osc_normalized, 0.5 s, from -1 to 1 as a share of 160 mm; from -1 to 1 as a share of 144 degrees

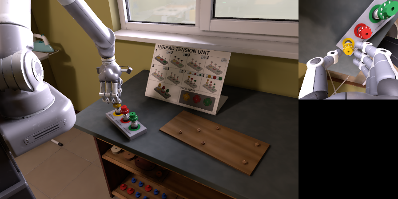R 438 149 879, 0 0 -100, -84 -54 0, 35, tips 0 -30 176, 30 27 178, 0 28 178, -30 27 178. Camera -31 -678 1406, 54 66 -51, 74 -67 -9

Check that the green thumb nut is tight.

[0.000, -0.002, 0.467, 0.003, -0.001, 0.111, 0.31, 0.000, -0.049, 0.002, 0.000, 0.050, -0.002, 0.000, 0.050, 0.000, 0.000, 0.048, 0.000]
